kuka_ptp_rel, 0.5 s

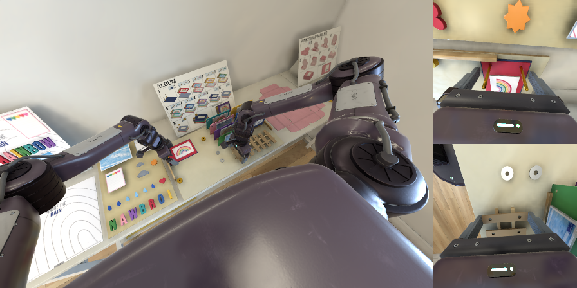R joints 85 65 -124 109 -53 -14 40, 367 -316 28, 0 0 -100, 100 -1 0, 99. L joints 75 7 -108 57 -54 7 51, 540 -18 25, 0 -24 -97, 100 -4 1, 110. Torso joints 804. Base. Head -31 58. Camera 116 -38 700, 45 -27 -85, -51 -86 0

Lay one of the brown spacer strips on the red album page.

R: PTP_REL {A1 5.13, A2 4.15, A3 2.94, A4 5.63, A5 -7.84, A6 1.29, A7 2.19}
R: GRIP(87.8)
L: PTP_REL {A1 4.23, A2 5.93, A3 2.61, A4 9.77, A5 -2.66, A6 -1.44, A7 0.52}
